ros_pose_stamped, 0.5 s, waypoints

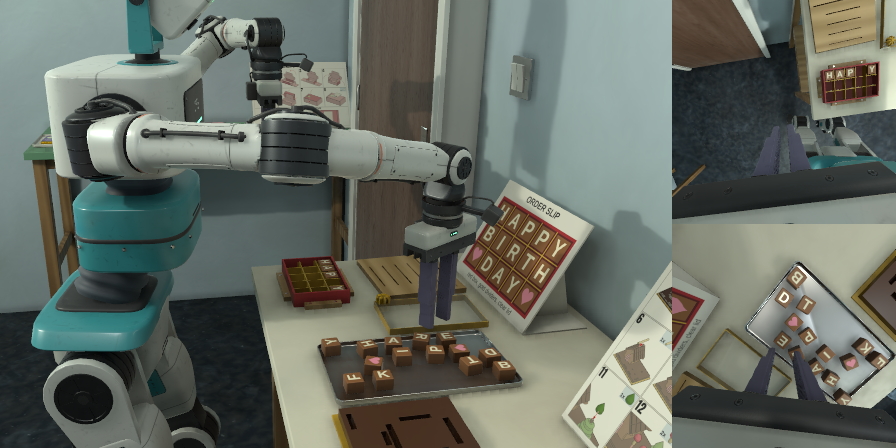R 553 -197 55, 0 0 -100, -75 -66 0, 33. L 260 260 218, 0 0 -100, 16 -99 0, 14. Base. Camera 335 -1200 562, 5 94 -33, 100 -5 2
right_pose: {position: {x: 0.5531, y: -0.1970, z: 0.0552}, orientation: {x: -0.911, y: 0.413, z: 0.003, w: 0.001}}
right_gripper: {position: 0.0333}
left_pose: {position: {x: 0.2599, y: 0.2597, z: 0.2180}, orientation: {x: -0.997, y: -0.080, z: -0.001, w: 0.000}}
left_gripper: {position: 0.0135}
base: {forward: 0.0000, left: 0.0000, turn_left: 0.000}

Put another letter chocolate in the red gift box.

right_pose: {position: {x: 0.6424, y: -0.3035, z: 0.0509}, orientation: {x: -0.751, y: 0.661, z: 0.001, w: 0.001}}
left_pose: {position: {x: 0.2599, y: 0.2599, z: 0.2180}, orientation: {x: -0.997, y: -0.080, z: -0.002, w: 0.000}}
base: {forward: 0.0001, left: 0.0000, turn_left: 0.000}
